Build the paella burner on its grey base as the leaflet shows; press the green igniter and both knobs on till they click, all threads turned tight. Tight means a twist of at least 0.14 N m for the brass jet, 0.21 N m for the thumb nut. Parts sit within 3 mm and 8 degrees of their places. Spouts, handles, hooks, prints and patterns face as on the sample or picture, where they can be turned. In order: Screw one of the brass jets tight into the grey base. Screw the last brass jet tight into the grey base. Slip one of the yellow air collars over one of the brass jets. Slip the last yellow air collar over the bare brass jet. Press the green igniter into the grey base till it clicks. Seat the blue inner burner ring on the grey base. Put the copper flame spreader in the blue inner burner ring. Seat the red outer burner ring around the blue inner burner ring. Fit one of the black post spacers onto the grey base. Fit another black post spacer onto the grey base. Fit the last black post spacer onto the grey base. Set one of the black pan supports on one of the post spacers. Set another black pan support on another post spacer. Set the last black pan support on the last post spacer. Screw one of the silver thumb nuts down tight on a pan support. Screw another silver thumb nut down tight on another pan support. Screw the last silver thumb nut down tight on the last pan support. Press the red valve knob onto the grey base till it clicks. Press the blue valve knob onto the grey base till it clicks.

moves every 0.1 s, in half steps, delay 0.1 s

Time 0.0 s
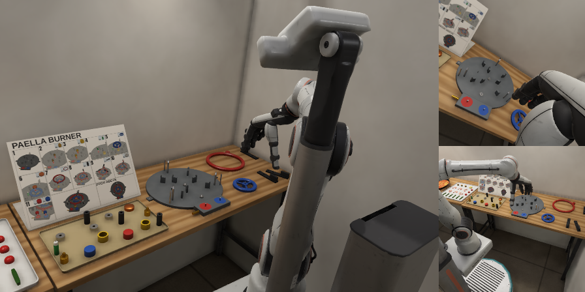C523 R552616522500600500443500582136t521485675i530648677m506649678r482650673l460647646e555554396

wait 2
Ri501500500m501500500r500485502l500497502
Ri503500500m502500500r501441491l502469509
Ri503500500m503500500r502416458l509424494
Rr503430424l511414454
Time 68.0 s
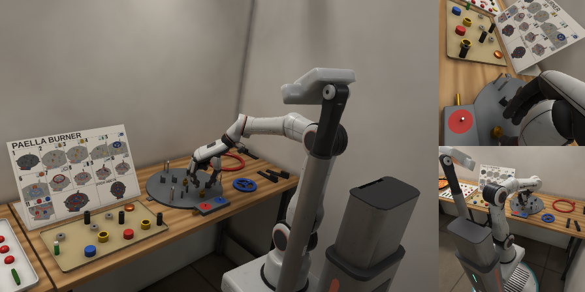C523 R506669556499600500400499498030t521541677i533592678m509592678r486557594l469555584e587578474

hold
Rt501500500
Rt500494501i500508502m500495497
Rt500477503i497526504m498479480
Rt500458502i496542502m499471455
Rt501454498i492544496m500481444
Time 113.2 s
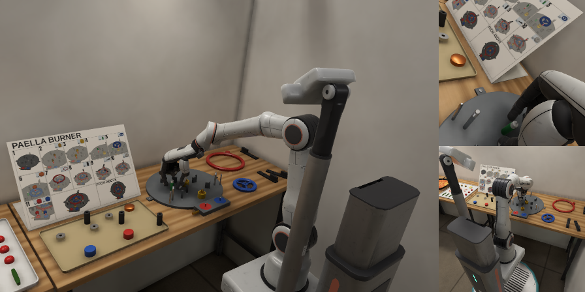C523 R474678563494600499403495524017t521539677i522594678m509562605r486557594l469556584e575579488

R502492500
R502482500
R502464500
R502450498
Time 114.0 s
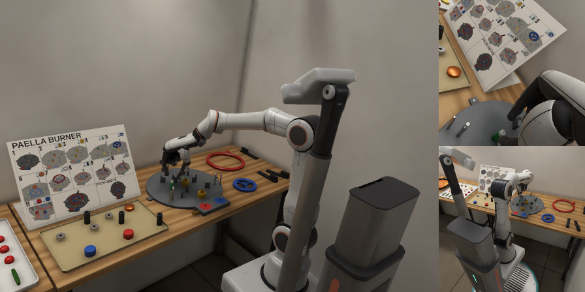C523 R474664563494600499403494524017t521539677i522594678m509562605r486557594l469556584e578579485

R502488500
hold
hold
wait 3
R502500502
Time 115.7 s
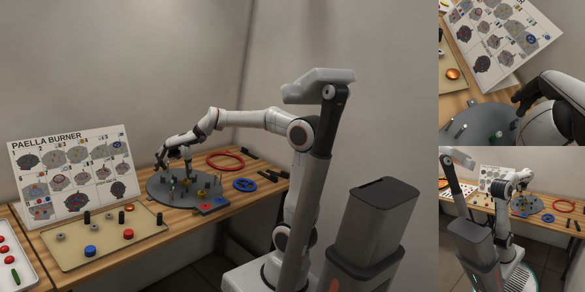C523 R474662563494600499403495524130t522487676i531645678m507633678r486557594l469556584e578579485

Rt500497499m502517500
hold
hold
R504488500t500505501i500494501m500495500
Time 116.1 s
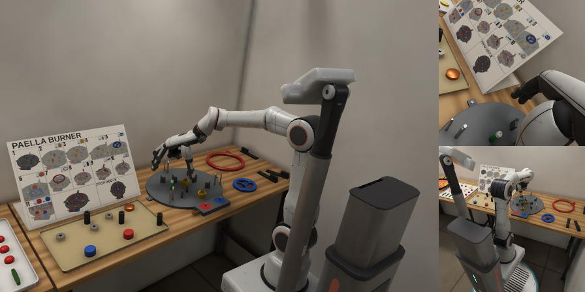C523 R474662563494600499403495524136t522484675i533649677m509650678r486557594l469556584e578579485

R510482503
R533484511
R558494521500500498500m500498500
R579498529
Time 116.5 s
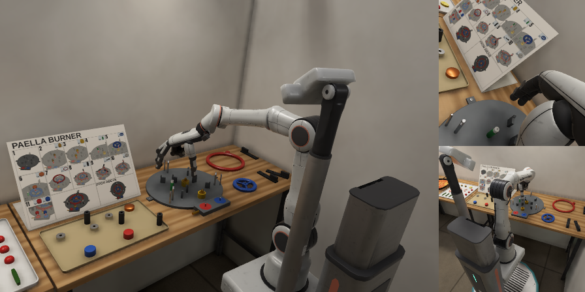C523 R480660565494600499403495524133t522490676i533643678m509644678r486557594l469556584e581578483

R591498534500500498500
R598498535
R600500535500502496500
R596500535
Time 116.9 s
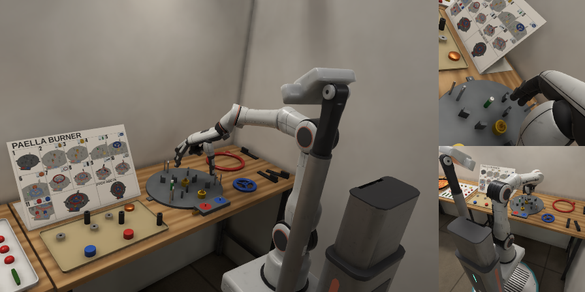C523 R498660572494600500403494524133t522489676i533643678m509644678r486557594l469556584e583578480

R596500535
R598500537499500494500
R598500535
R598500535499502494500
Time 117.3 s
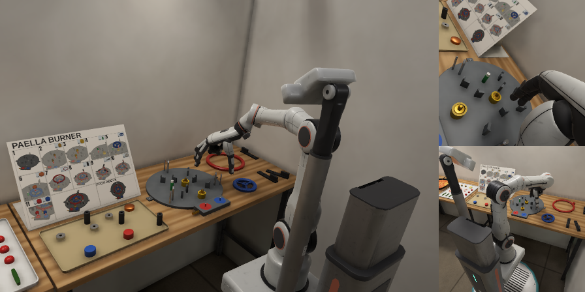C523 R519660580496600500403496525133t522489676i533643678m509644678r486557594l469556584e584578479

R598500535
R596500537
R596504537500500496500
R587518532499500494500
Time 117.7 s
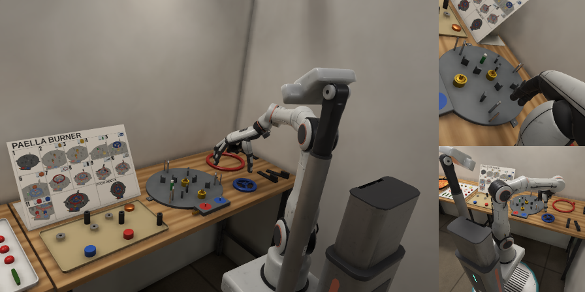C523 R542660588497600500403497526133t522489676i533643678m509644678r486557594l469556584e585578483

R577532527
R552548519
R527556510
R510548503
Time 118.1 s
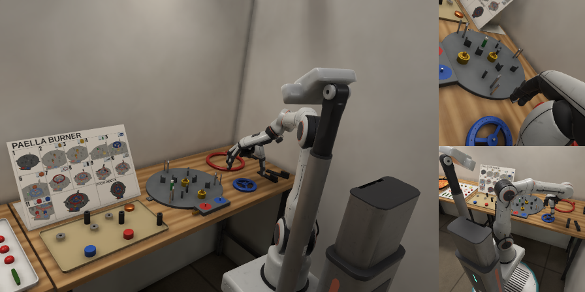C523 R554669592498600500403499526133t522489676i533643678m509644678r486557594l469556584e585579489

R504528500
R502512500
hold
hold
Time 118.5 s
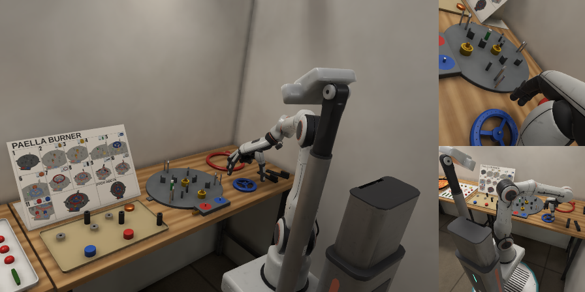C523 R555673593499600500403499526133t522489676i533643678m509644678r486557594l469556584e585579491

R500498498
hold
hold
R502508498
R502520498t500504500i500497500m500498500
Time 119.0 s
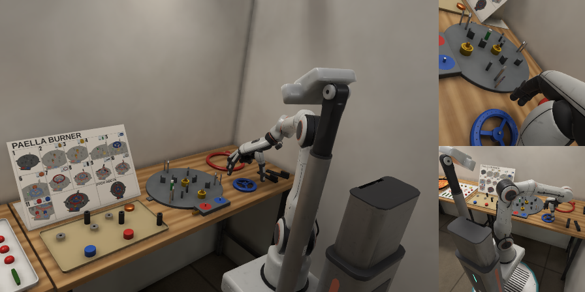C523 R555673592499600500403499526133t522489676i533643678m509644678r486557594l469556584e585579490

R502536498t500510500i500491500m500492500
R502544498t500513500i500488500m500488500
R502540498t500513500i500488500m500488500
R500522500502502500500t499506500i500495500m500489500
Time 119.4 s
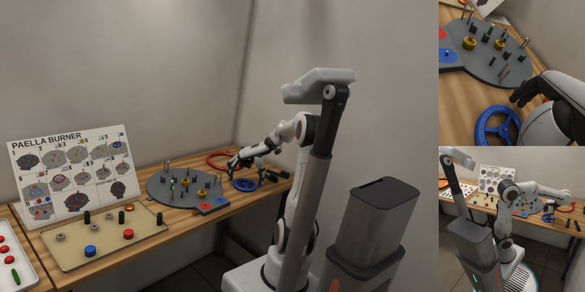C523 R555681592499600500403500526115t522499676i533634678m509636678r486557594l469556584e585579493

R500510498t499502500i501500500m500495500
Rt500509501i500496501m500499500
Rt501520501i499491501m500495500r500500496l501500497
Rt502529500i499486501m500490499l501501496
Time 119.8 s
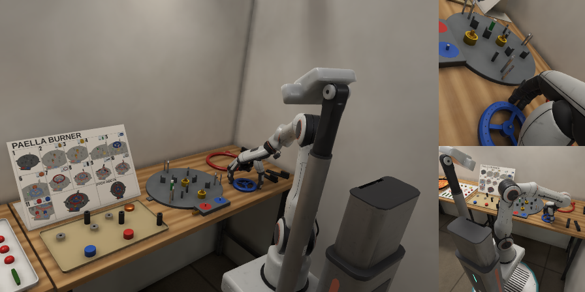C523 R555684592500600500404499527109t521501676i534631678m508630678r486557594l469556584e585580493

Rt502530500i499485501m500488499r500500496
Rr500500496l501501496
Rr500500496
Rr500501496l501501497
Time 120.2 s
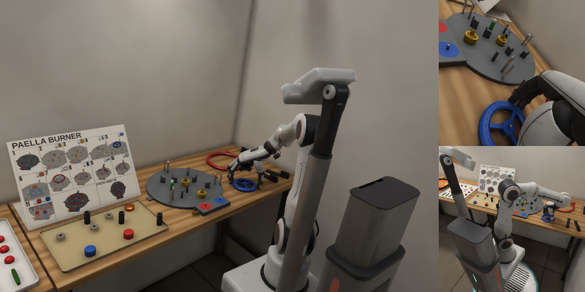C523 R555684592500600500404499527106t521503676i534631678m508630678r486557589l470557580e585580493

Rr500501496l500501497
hold
R500498500i498485500r500501496l500501497
R500490500
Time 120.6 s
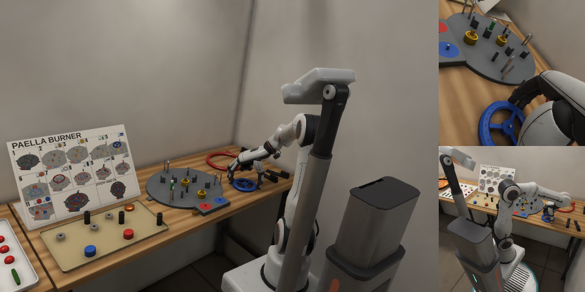C523 R555684592500600500404500526106t521503676i534631678m508630678r486558584l470558575e585580493

R500476500t502528499r499501497l500501497
R500448500
R500428498r499502498
R492416497500506500500
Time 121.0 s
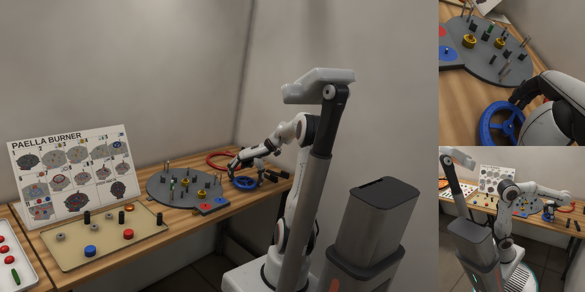C523 R555679592500600500404499526106t522503676i534631678m508630678r486559580l469559573e585579491

R482418496498512500500
R465438491500522500500
R451464486500532500500
R442484483500536500500
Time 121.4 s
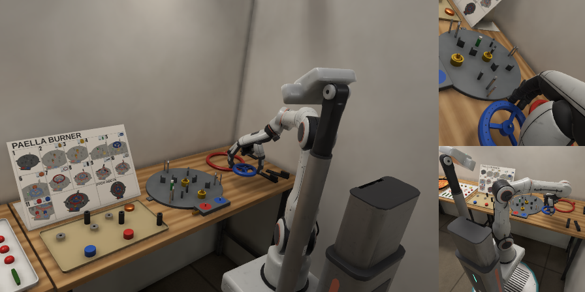C523 R551663591500600500406499535106t522503676i534631678m508630678r485560580l469559572e585578483

R440494483500536500500
R440498483502536502500
R442498485502538502500
R444500485502538500500
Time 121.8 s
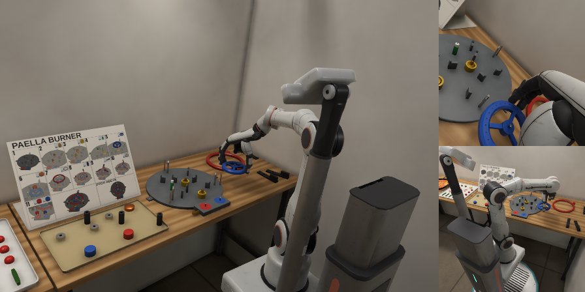C523 R538661588500600500420500559106t522503676i534631678m508630678r485560580l469559572e586578473

R442500483502536500500
R442498485502534502500
R445498487502534502500
R447496487502534502500
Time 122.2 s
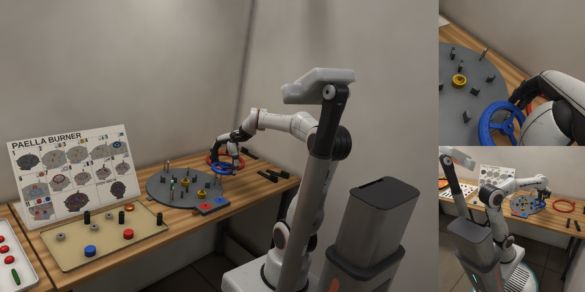C523 R526661585500600500439500579106t522503676i534631678m508630678r485560580l469559572e589579468

R446496485502534502500
R446498485500534500500
R444498485500534500500
R443496487500536502500
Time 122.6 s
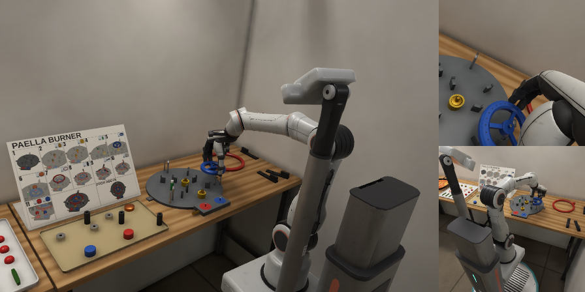C523 R514661582500600500461500592106t522503676i534631678m508630678r485560580l469559572e590579470

R443496487502538502500
R441498487502538500500
R442498485500536500500
R444498485498536502500
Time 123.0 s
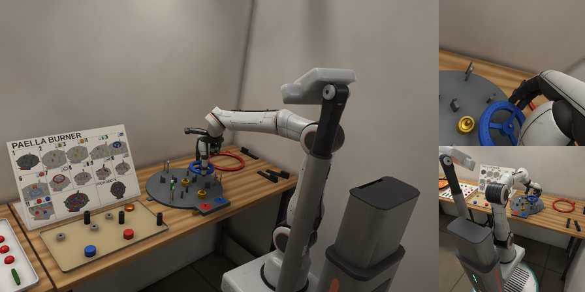C523 R501661580500600501488499599106t522503676i534631678m508630678r485560580l469559572e585578477

R447498487500534502500
R453510488500530500500
R463524491498522500500
R479532494498514500500
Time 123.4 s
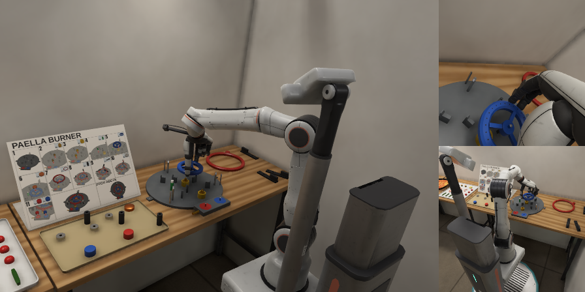C523 R488663576500600501517499599106t522503676i534631678m508630678r485560580l469559572e572580486

R494528497
R502516500
R504504500
hold
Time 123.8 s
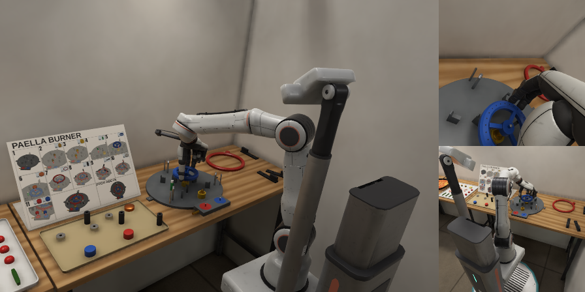C523 R486668576500600501521499598106t522503676i534631678m508630678r485560580l469559572e569580488

hold
R502498500
R502504500500498498500
R504508498
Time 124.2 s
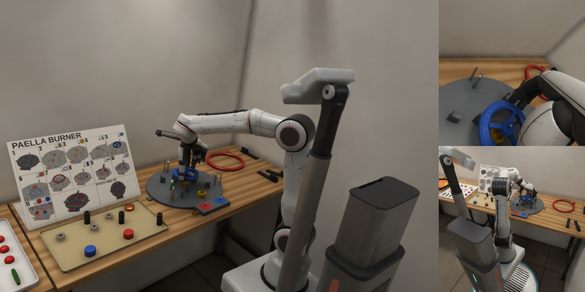C523 R486668576500600501521500598106t522503676i534631678m508630678r485560580l469559572e570580488

R504510498498498498500
R504510498
R502510500
R502510500
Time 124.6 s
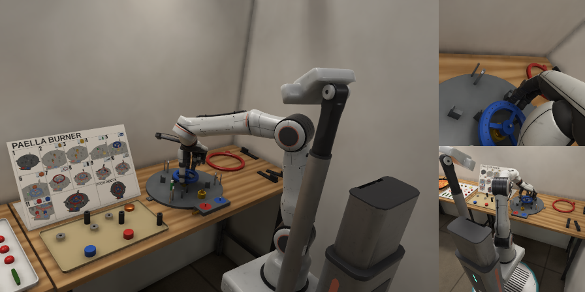C523 R487671576501600499519500598106t522503676i534631678m508630678r485560580l469559572e569580488

R502510500t501528500i498484501m501488499r500501499
R502508498
hold
R502498500
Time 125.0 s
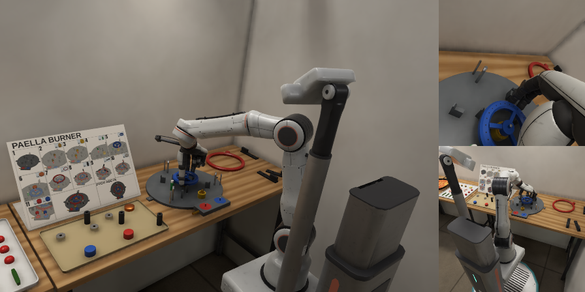C523 R487674575501600500519500598106t522503677i534631678m508630678r486561579l469559572e568580488

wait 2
Rt501521501i498488501m501491500
Rt500507500i499496500m500497500
Rt500499500i500501500m500501500
Rt500499500i500501500m500501500
Rt500499500i500502500m500502500
Rt500499500i500502500m500502500
Rt500494500i500506500m500506500r500499502l500499502
Rt500492500i500506500m500507500
Rt500494500i500504500r500497509l501497507
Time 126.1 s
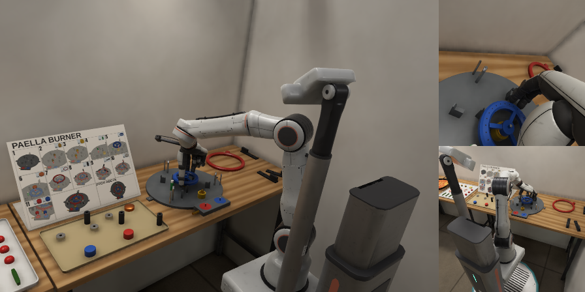C523 R487674576501600500519500598119t522497676i534637678m508636678r486560580l469559573e568580488

Rt500499500r500498506l501498504
Rm501500500l501498508
R502492500r500498505
R502482500l501499506
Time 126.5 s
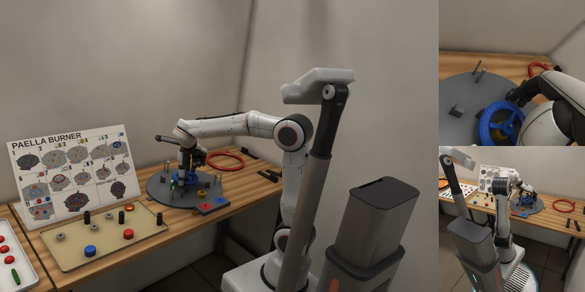C523 R487673576501600499519500598124t522494676i534639678m509639678r486558587l469556580e568580488

R502470500r500499504
R502464500r500501502
R502468500r500501502
R502478498
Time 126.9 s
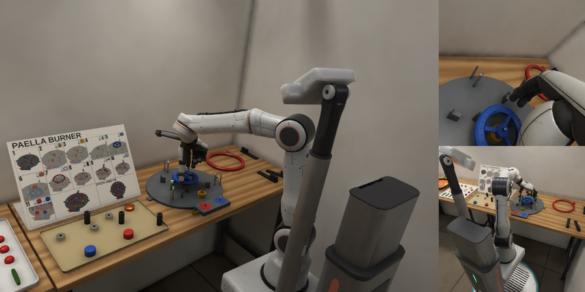C523 R487667576501600500519500598124t522494676i534639678m509639678r486557593l470555585e570580488

R502488500
R502494500
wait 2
Ri499500500m500498500
Rt499497500i496503500m498480497
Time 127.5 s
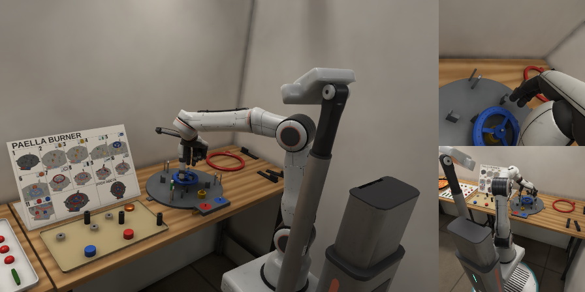C523 R487665576501600500519500598124t522494676i534639678m509639678r486557593l470555585e570580487

Rt499494500i492506500m497442476
Rt500492499i490507499m499433449
Rt501494499i492505499m502450434
hold
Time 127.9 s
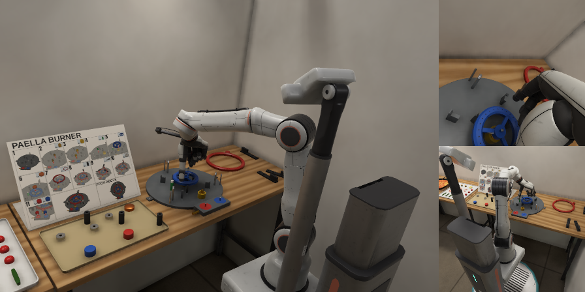C523 R487665575501600499519500598102t521487676i524647677m507573639r486557593l470555585e570580487

hold
Rm500499495
hold
R502492500t500505501i500494501
R502482498t500510501i500489501
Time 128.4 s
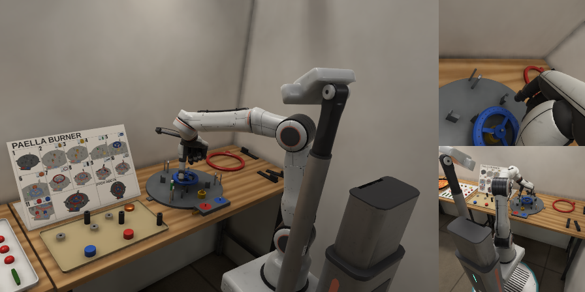C523 R487665576501600500519500598099t522485675i522647677m509562606r486557593l470555585e570580487

R493476489t499512501i499488501
R478482474500502500500t499513500i499492499
R466490461500504500500t500512500i500491499
R460496457500504500500t500512500i500490500
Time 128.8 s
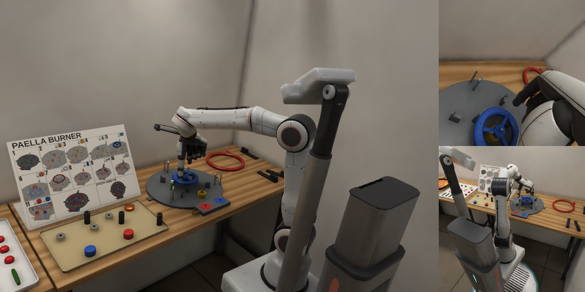C523 R484662573501600500520500598078t521498677i521633678m509562606r486557593l470555585e570580487

R460498456500504500500t500512500i500489500
R460500456500504500500t500511500i500488500
R462500455500504500500t500510500i500489498
R462498457500504502500t500509496i500488490
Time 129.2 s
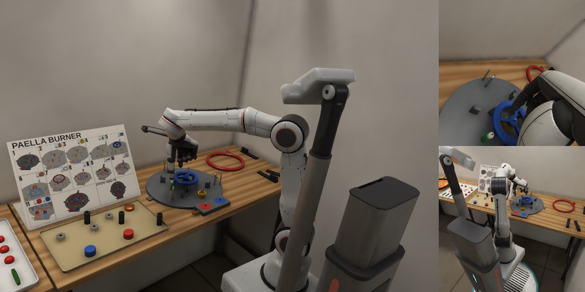C523 R475661563501600500523499597056t521513677i521619678m509562606r486557593l470555585e565581487

R462498455t500509490i501488481
R462498457500504500500t501510483i502489481
R460500456i501497491
R460500456498504502500t501504491i501497497
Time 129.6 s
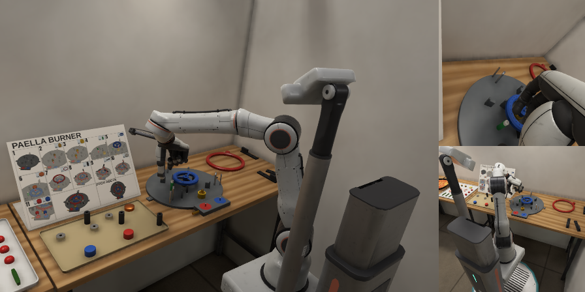C523 R467661554501600501526498596034t522527667i523602660m509562606r486557593l470555585e559583487

R464498457498504502500t501506494i500501501
R464498457500504500500t501509494i500497499m500500498r500500499l500500499
R462498455t500500498i500500499m500500499r500500501l501500500
R462500457498504500500t500498502i500499499l501500500
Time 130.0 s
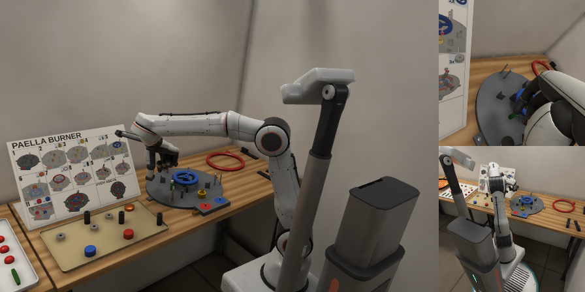C523 R456661543501600502530498595024t523536654i523600657m509562605r486557593l470555584e550586485

R462498457498504502500t500504498i501493497m500500497r500501498l500501498
R462498455500504502500t500499500i500498499m500500501r500501500l500501500
R462502455t501504498i501494498m500500499r500500498l500500498
R462508457500502500500t500498500i499504501m500500502r500500502l500499501
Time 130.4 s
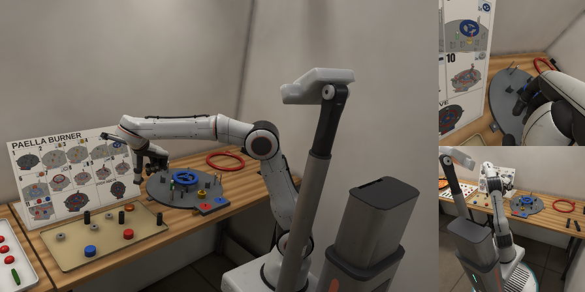C523 R449661535501600502532498595021t523537654i524595655m509562603r486557592l470556583e544588484

R466520461500504500500t500499500
R469534465m500500502
R475548472498502502500
R486560483
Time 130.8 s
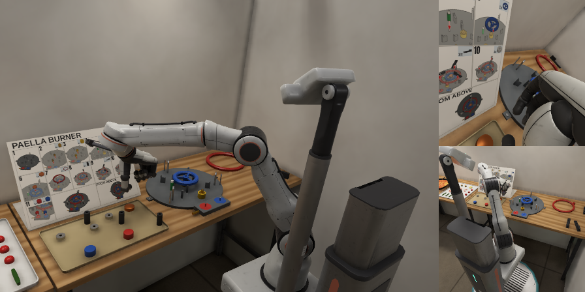C523 R440666526501600502535497594025t523535654i524599656m509562605r486557594l469555584e536593482

R495556492
R500542498
R502520500
R504508500
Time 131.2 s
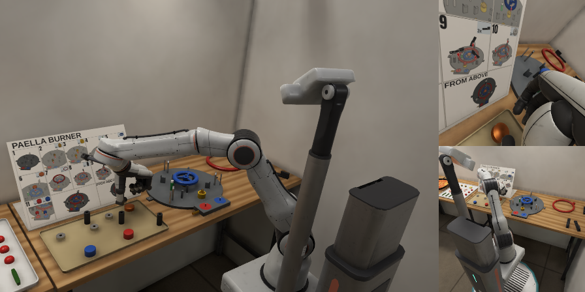C523 R438677524501600502535498594025t523534655i524599656m509562606r486557594l469555584e532595482

hold
hold
hold
hold
R502508500
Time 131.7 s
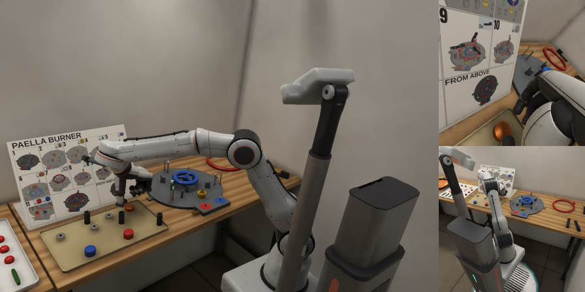C523 R438679524500600501535499594025t523534655i524599656m509562606r486557594l469555584e533595482

R502520502
R504532502
R502536500
R501528494
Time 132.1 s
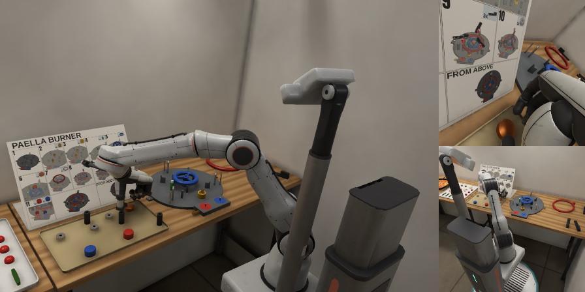C523 R438684524501600501535499594025t523534655i524599656m509562606r486557594l469555584e532596482

R499516488
R497506484
R494504482
R497506484
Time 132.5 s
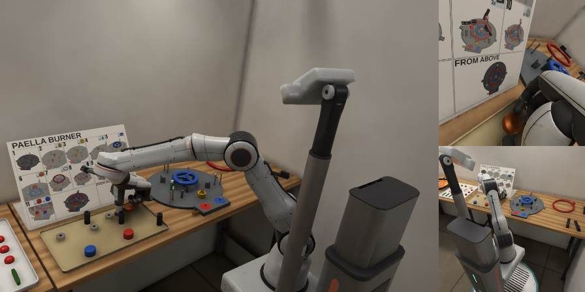C523 R437688522500600502535498594025t523534655i523599656m509562606r486557594l469555584e530597481

R499506488i500499500
R499502494
R500502496500500500500
Ri500499501
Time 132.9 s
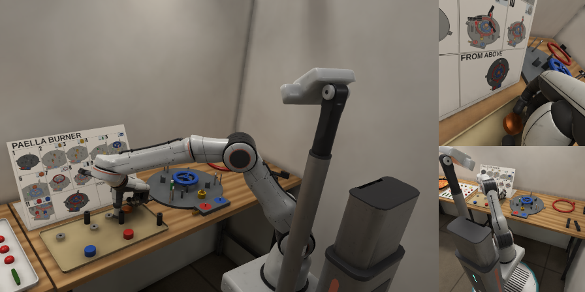C523 R436689520500600502535498594025t523535654i524599656m509562606r486557594l469555584e529598480

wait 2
R504502502
R504502504
R505502506t501499501
R505502506
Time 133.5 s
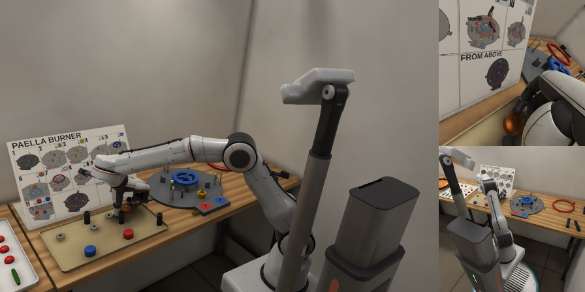C523 R437689520500600502535498594024t523534654i524598656m509562606r486557594l469555584e529598480

R505502506
Rt501500500i500501501
Ri500502501
Rt500504500i500498500
